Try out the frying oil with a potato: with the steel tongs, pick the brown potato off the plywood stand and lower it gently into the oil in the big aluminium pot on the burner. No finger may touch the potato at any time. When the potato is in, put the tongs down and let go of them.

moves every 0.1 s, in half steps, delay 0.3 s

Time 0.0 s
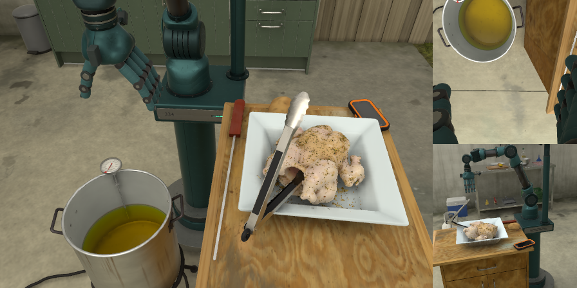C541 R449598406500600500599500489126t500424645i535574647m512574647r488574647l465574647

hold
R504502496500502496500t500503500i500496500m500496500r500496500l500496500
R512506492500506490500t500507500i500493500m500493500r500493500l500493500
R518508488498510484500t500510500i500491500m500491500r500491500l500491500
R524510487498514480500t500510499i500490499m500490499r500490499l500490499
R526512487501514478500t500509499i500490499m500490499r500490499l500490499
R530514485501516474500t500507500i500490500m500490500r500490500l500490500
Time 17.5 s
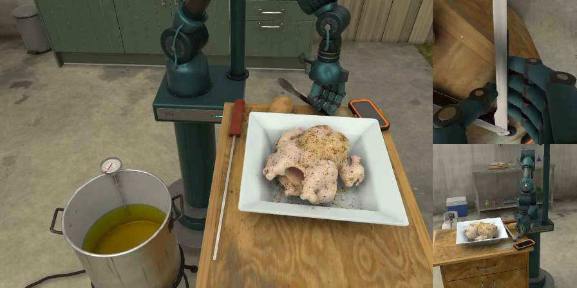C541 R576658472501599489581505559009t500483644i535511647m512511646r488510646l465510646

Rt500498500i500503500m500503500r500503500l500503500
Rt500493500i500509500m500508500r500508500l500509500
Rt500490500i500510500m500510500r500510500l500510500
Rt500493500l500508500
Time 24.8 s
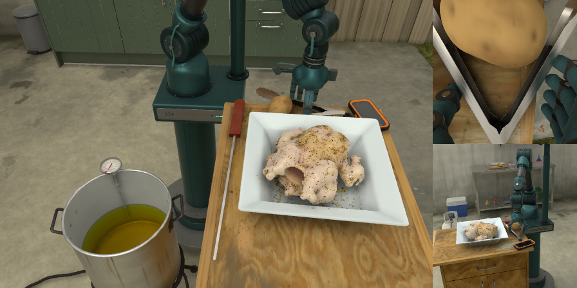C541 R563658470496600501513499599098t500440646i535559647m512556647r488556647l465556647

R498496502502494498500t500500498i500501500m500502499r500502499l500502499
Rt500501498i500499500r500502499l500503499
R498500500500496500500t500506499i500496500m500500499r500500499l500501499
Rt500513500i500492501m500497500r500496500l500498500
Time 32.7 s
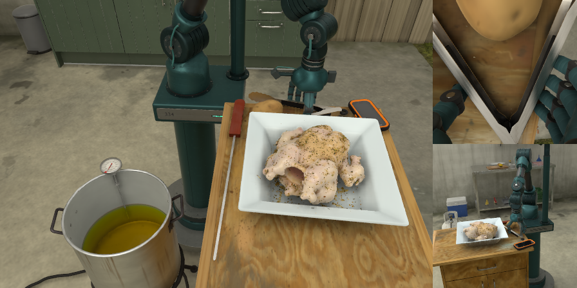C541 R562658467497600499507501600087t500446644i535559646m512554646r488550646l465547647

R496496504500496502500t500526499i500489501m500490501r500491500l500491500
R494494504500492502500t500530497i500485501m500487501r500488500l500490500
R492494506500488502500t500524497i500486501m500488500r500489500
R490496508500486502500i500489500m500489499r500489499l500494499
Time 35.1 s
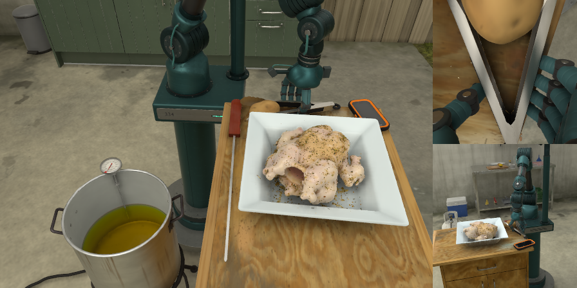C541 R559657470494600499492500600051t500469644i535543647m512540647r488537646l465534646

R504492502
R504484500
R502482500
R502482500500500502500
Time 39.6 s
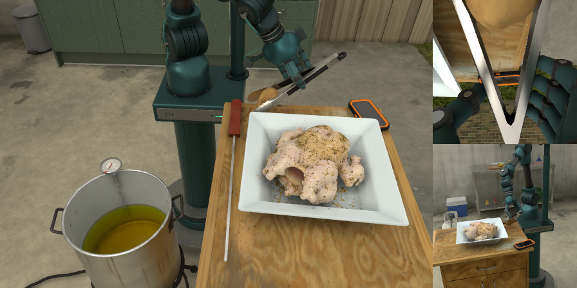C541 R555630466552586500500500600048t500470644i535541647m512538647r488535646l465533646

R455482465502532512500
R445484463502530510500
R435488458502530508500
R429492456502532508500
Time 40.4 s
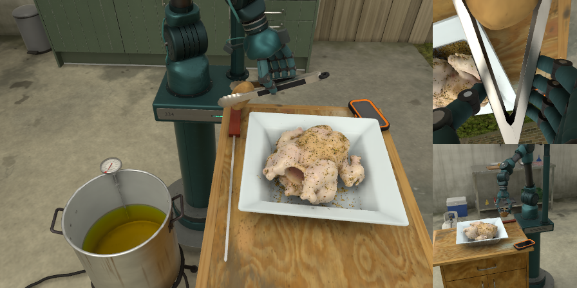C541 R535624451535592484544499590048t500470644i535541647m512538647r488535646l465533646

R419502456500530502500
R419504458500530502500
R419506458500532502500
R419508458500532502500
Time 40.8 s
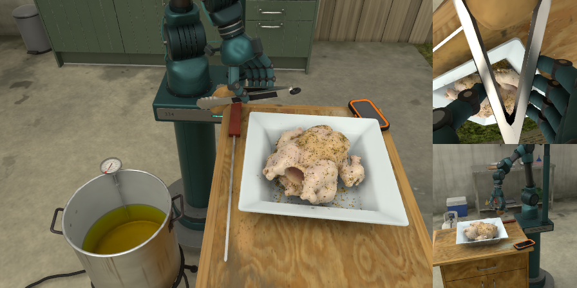C541 R518624441530592476564499577048t500470644i535541647m512538647r488535646l465533646

R417510458500532502500
R417512460500532502500
R415514460500532502500
R417514462500532502500
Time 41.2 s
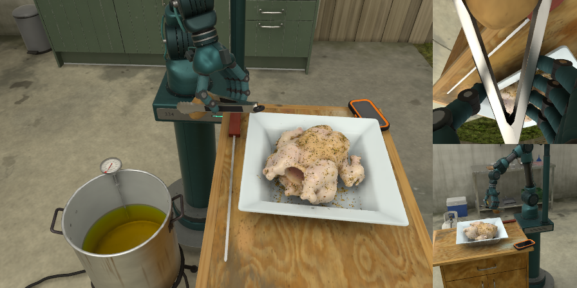C541 R500626432523592470580500561048t500470644i535541647m512538647r488535646l465533646

R417518462500532500500
R417520464500530500500
R415522464500530502500
R417524466500532502500
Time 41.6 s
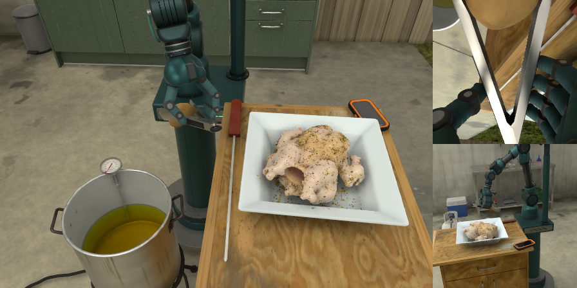C541 R482629424516592465592500540048t500470644i535541647m512538647r488535646l465533646

R419528466500532502500
R419530470502532502500
R421534472502532500500
R423536472500532500500
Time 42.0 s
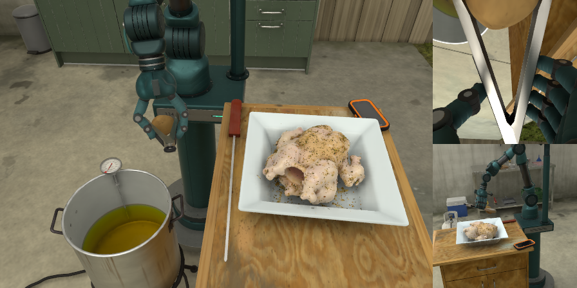C541 R464634416507592462598500518048t500470644i535541647m512538647r488535646l465533646

R427540476500530502500
R428542478500532502500
R432546482498532502500
R434548486496532502500
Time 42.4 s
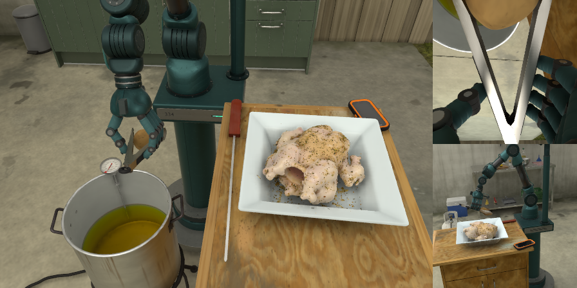C541 R447642410499592462600499495048t500470644i535541647m512538647r488535646l465533646

R444550493496532502500
R450552495496532502500
R460546501494530504500
R466542505494530504500
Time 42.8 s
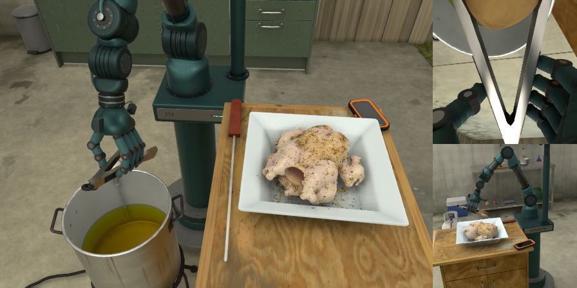C541 R434651407490592462597500475048t500470644i535541647m512538647r488535646l465533646

R474534509494530504500
R480530512492528504500i500491499m500489498l500491499
R486522514492522506500
R492516514494518506500
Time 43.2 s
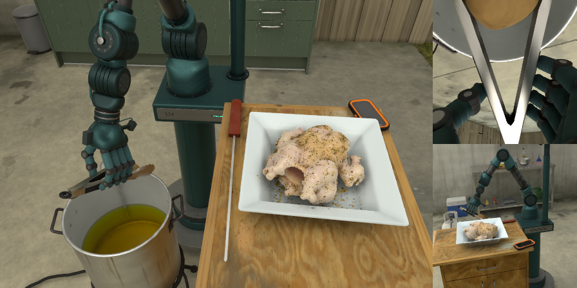C541 R423663407478590461587500451048t500470644i535541647m512538647r488535646l465533646

R496508510494512506500
R500502508494508506500
hold
hold
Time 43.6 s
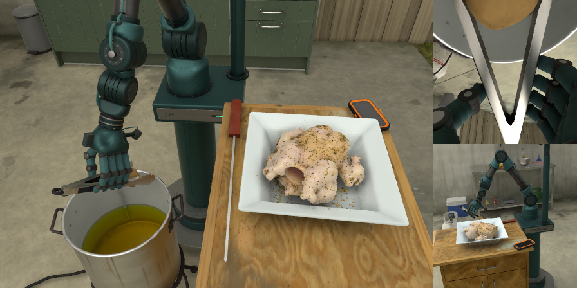C541 R421667410469586460578500438048t500470644i535541647m512538647r488535646l465533646

hold
R500510500
R502524502
R502542502502502498500
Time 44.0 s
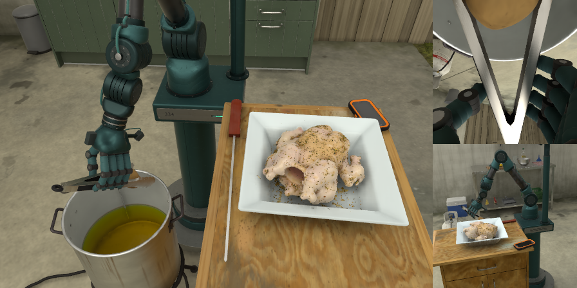C541 R420667410466584459577500436048t500470644i535541647m512538647r488535646l465533646

R502554502
R502566502
R504574504
R502578502
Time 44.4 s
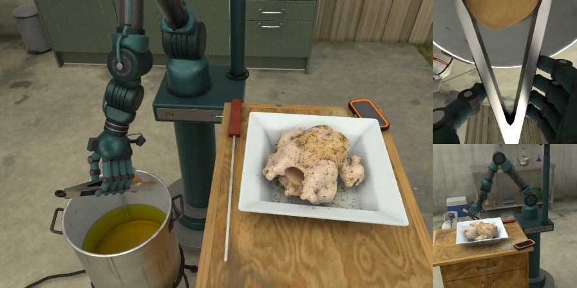C541 R421674411466585460576500435048t500470644i535541647m512538647r488535646l465533646

R500582502
R500582502
R500582502
R502582500
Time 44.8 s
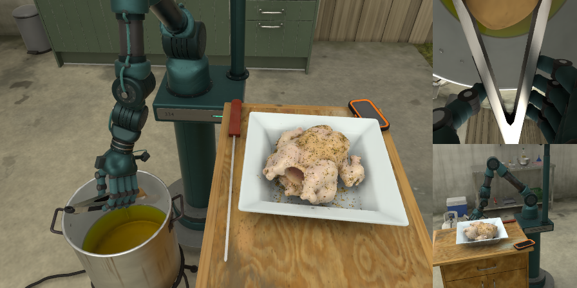C541 R421690411466585460576500435048t500470644i535541647m512538647r488535646l465533646

R502576500
R500570500
R500564502
R500554500
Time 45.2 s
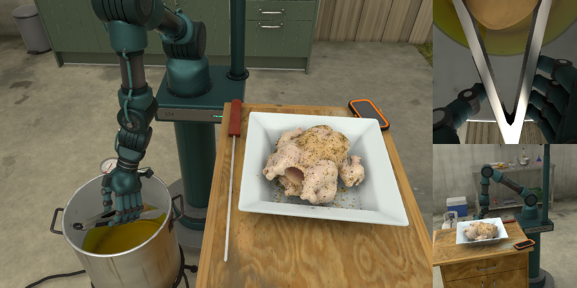C541 R421708411466585460576500435048t500470644i535541647m512538647r488535646l465533646

R500544500
R500534500
R500530502
R502522502
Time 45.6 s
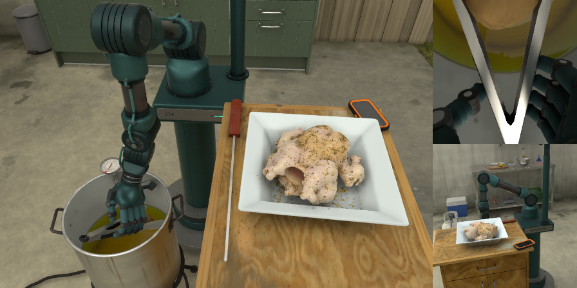C541 R421721411466585460576500435048t500470644i535541647m512538647r488535646l465533646

R500518500
R500514500
R500512500
R500508500
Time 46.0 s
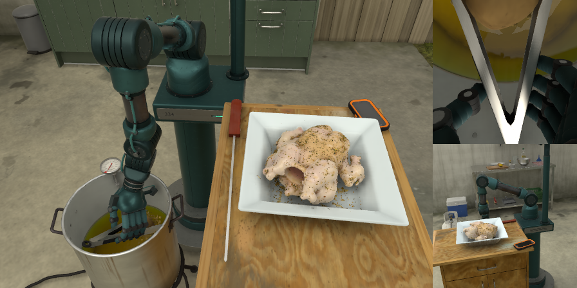C541 R421727411466585460576500435048t500470644i535541647m512538647r488535646l465533646

R500506500
hold
hold
hold
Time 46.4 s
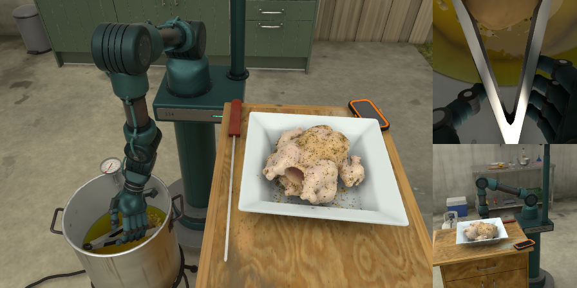C541 R421730411466585460576500435048t500470644i535541647m512538647r488535646l465533646

Rt500518495i500493500m500492499r500493500l500494500
Rt500512497i500496500m500494499r500495500l500496500
Rt500509498i500497500m500495499r500496500l500497500
Rt500506499i500498500m500496499r500497500l500498500
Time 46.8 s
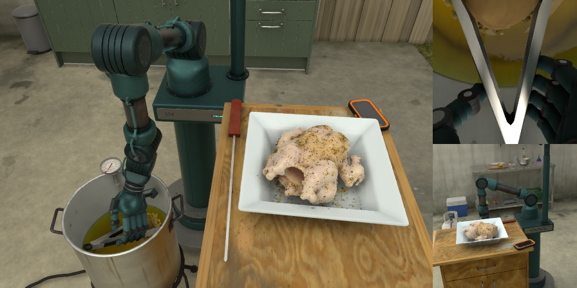C541 R421730411466585460576500435048t500470644i535541647m512538647r488535646l465533646

R500494500t500505499m500497499
R500488500t500504500i500499500
R502480500m500498500r500498500
R502472502t500503499l500498500
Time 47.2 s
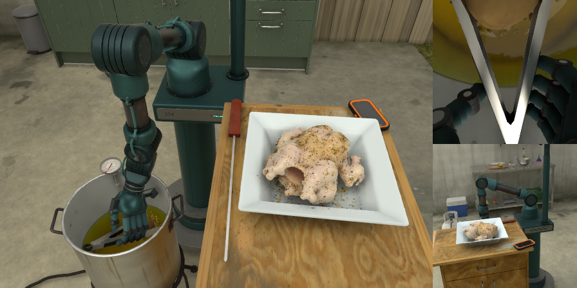C541 R421730411466585460576500435050t500469644i535542647m512539646r488536647l465534647

R500464500i500500499m500499500l500499500
R500460500t500502499
R500458500
R500460500r500499499
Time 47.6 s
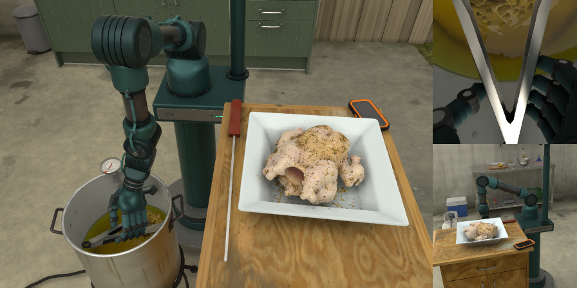C541 R421725411466585460576500435050t500469644i535542647m512539646r488536647l465533647

R498464500m500499500
R500470500i500500501r500499500l500499500
R500482500
hold
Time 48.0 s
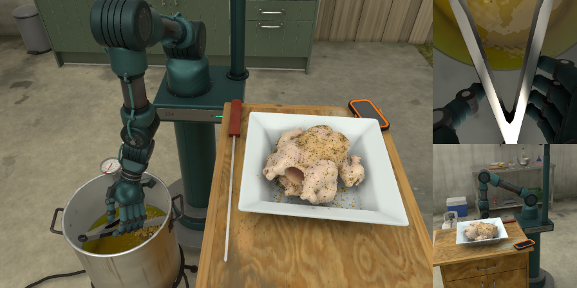C541 R421717411466585460576500435052t500468644i535542646m512539646r488536647l465534647

hold
hold
hold
hold
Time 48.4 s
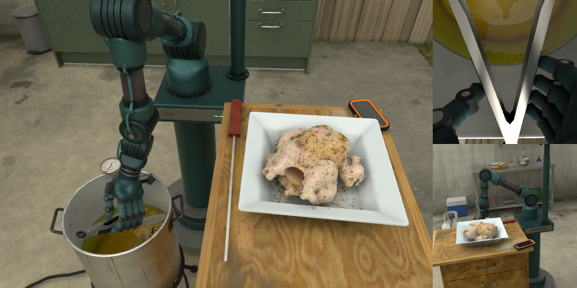C541 R421714411466585460576500435053t500467644i535543647m512540646r488537647l465534647

hold
hold
hold
hold
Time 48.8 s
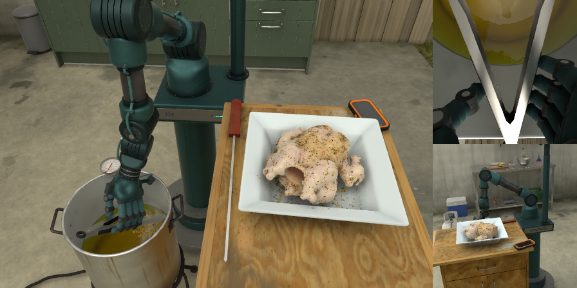C541 R421714411466585460576500435053t500467644i535543647m512540646r488537647l465534647

hold
hold
hold
hold
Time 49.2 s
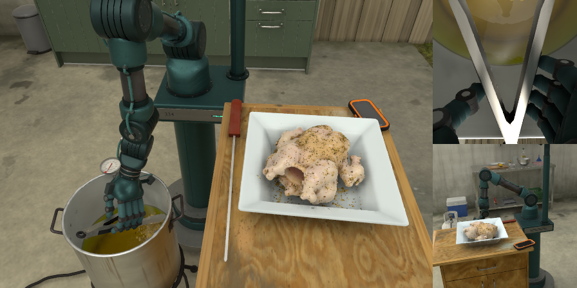C541 R421714411466585460576500435053t500467644i535543647m512540646r488537647l465534647

hold
hold
hold
hold
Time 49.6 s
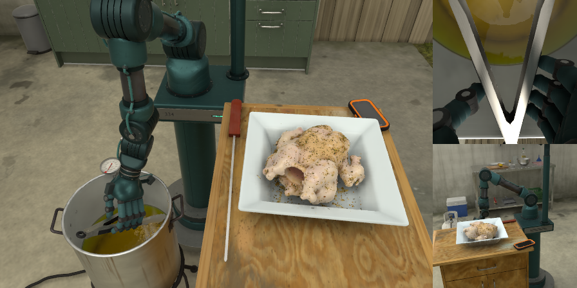C541 R421714411466585460576500435053t500467644i535543647m512540646r488537647l465534647

R500476500t500505499i500498500m500497500r500497499l500498499
R500450500t500513497i500494500m500494500r500494499l500495499
R500422500t500522493i500491499m500491499r500491498l500491498
R500402500t500525492i500490499m500490499r500490499l500490498
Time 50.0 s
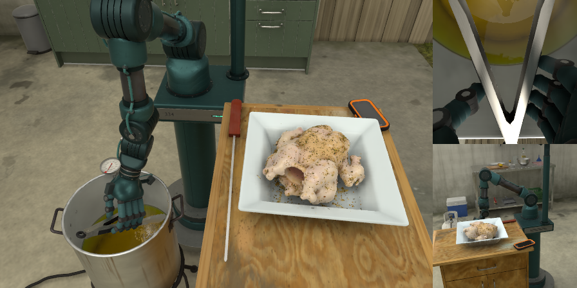C541 R421713411466585460576500435053t500467644i535543647m512540646r488537647l465534647

R500388500t500523492i500490498m500488498r500488498l500487497
R502392502t500517494i500490499m500488498r500487498l500486497
R506394504502498500500t500513496i500491499m500488499r500487498l500486498
R514398510502494500500t500511497i500492499m500490499r500489498l500489498
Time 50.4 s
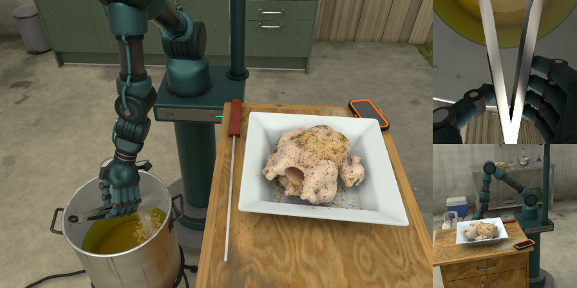C541 R421695411466585460576500435031t500482641i535535646m512532646r488530646l465528646

R526404519504486498500i500494499m500491498r500491498l500491498
R537410527506480498500t500511497i500493499m500491498r500491498l500491498
R549416535508474498500i500494499
R559422541510470496500t500513495
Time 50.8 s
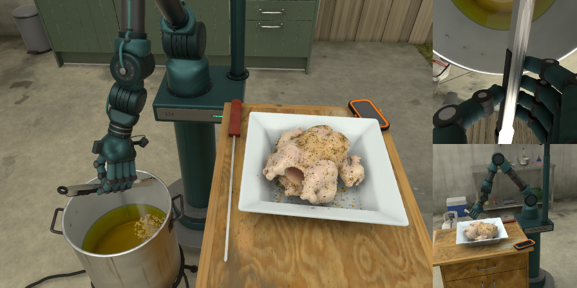C541 R423673413467585459578500438013t500490639i535526645m512523645r488520645l465517644

R563424545510468496500t500515494i500495499m500492498r500492498l500492498
R563426543510468496500
R563426543512468496500i500494499m500491498r500491498l500491498
R563424543512466496500
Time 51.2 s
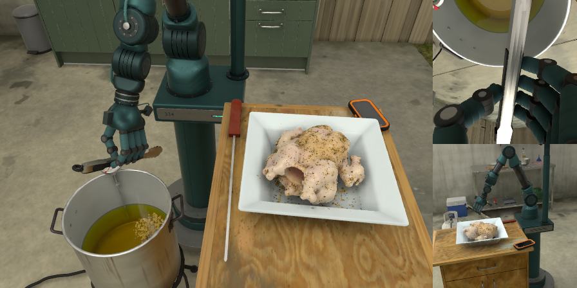C541 R434655421477588459589502455012t500489641i535524645m512521645r488519645l465516645

R563424543510466496500
R563426543510468496500t500517492i500493498r500490497l500490496
R567426546512466496500
R567432542512466496500
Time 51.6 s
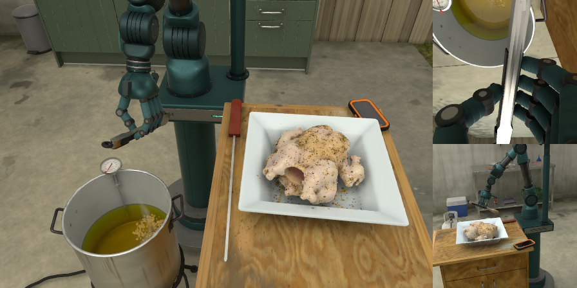C541 R448640430489592462597503477012t500489642i535524646m512521646r488518646l465516646

R573442538510466498500
R579458532510466500500
R589478528510466502500
R596492522510464504500
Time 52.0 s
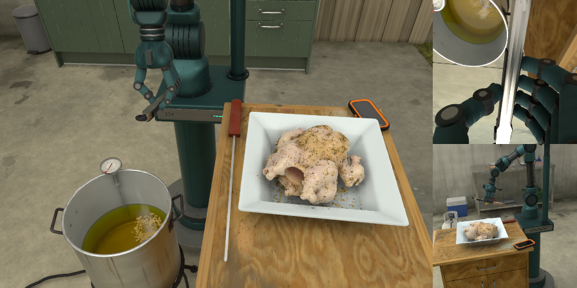C541 R463625439499595468600502502012t500489642i535523646m512521646r488518646l465515646

R600502520510464504500
R604508518510464504500
R604510518508464506500
R604510516508464506500
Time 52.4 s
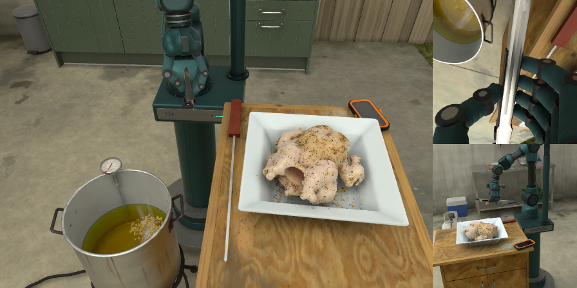C541 R482620445504597475596504527012t500489642i535523646m512521646r488518646l465515646

R604510518508464504500
R604512518510464504500
R602510518510466506500
R602510516508466506500
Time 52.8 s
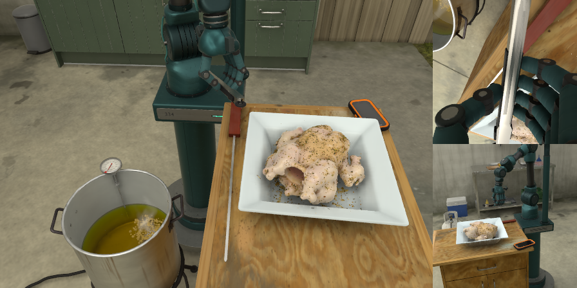C541 R504623449505598482585506552012t500489642i535523646m512521646r488518646l465515646

R602510518508464504500
R604510518508464504500
R604510518508464506500
R602510518510466506500t500516493i500492498m500491498l500491497
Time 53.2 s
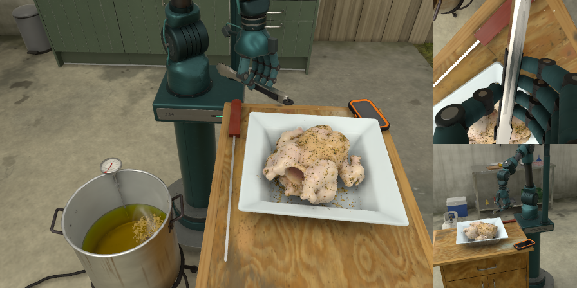C541 R526625453503599489569506572012t500489642i535523646m512521646r488518646l465515646

R598512518510466504500
R594514516508468504500
R580524514506472504500
R562536511504478502500
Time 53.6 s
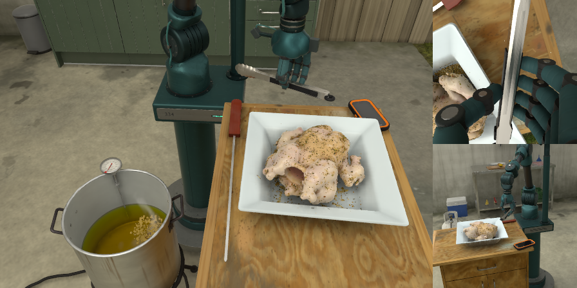C541 R548627457500600496548503588012t500488642i535523645m512520646r488518646l465515646

R540552507504486502500
R520562502502494500500
R508566502
R502564502
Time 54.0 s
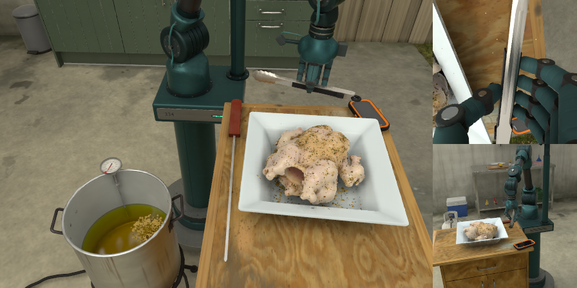C541 R563634460497600500530501595012t500488643i535522645m512520646r488518646l465515646

R500554500
R498540500500500500500
R500522500
R500508500
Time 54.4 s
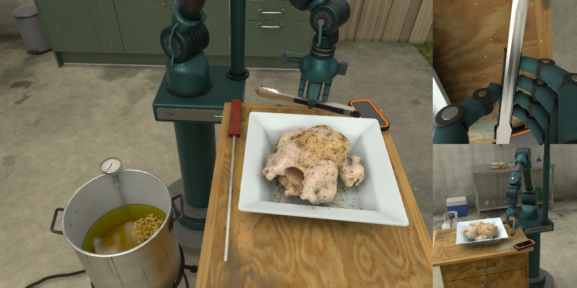C541 R565647460497600501529500596012t500488643i535522645m512520646r488517646l465515646

hold
hold
R500510500
R500520500
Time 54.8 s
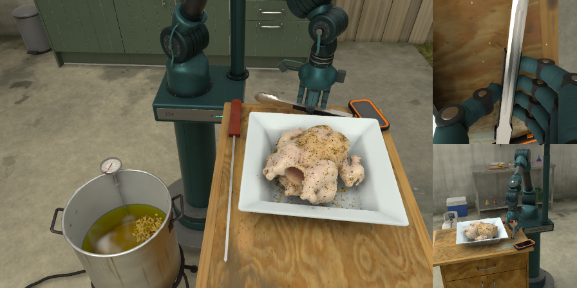C541 R565652460497600501529500596012t500488643i535522645m512520646r488517646l465515646

R500524502
R500520502
R500518500
R500514498t500513494i500495498m500494498r500493498l500493498
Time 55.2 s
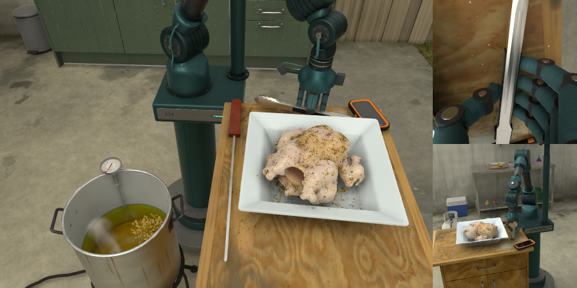C541 R565654460497600501529500596012t500488643i535522645m512520646r488517646l465515646

R500506500t500504498i500498499m500498499r500498499l500498499
R500502502t500499500i500501500m500501500r500501500l500501500
R502500502500502500500
R502500502500506500500
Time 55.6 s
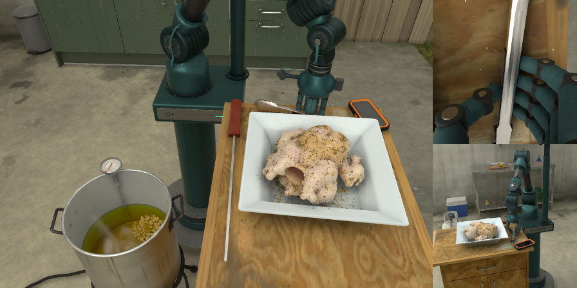C541 R565658460497600501529500596012t500488643i535522645m512520646r488518646l465516646

R502498502500508500500
R500498502500506500500t500501499i500501500m500501500r500501500l500501500
R500500502500506500500t500496499i500506500m500505500r500505500l500504500
R500500502500506500500i500503500m500502500r500502500l500502500
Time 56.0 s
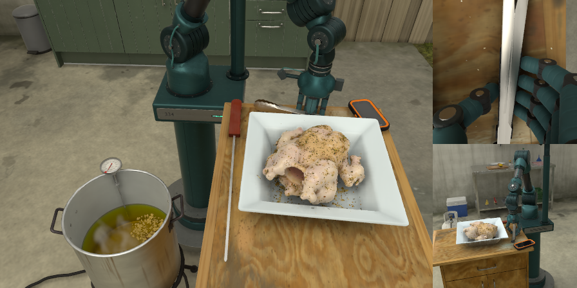C541 R565658461497600501531500595019t500484644i535524646m512522646r488520646l465518646

R502500502500506500500t500493499i500505500m500504499r500504499l500504499
R502500502500506500500t500494499i500504500m500503499r500503499l500503499
R500500502500506500500t500491499i500507500m500506499r500507499l500507499
R500500502500506500500t500492499i500506500m500505500r500506500l500507500
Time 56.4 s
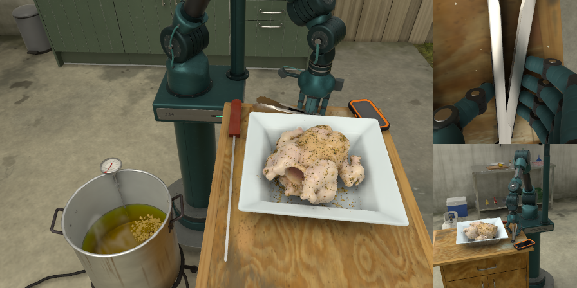C541 R565658461497600501536500593029t500478644i535529646m512527647r488524646l465522647

R500500502500506500500t500490499i500508500m500507500r500509500l500507500
R502500502t500491499i500508500m500507500
R502500502500502500500t500489500i500509500m500509500r500506501l500506501
R502502502500502500500t500491500i500507500m500508500r500505501l500506501
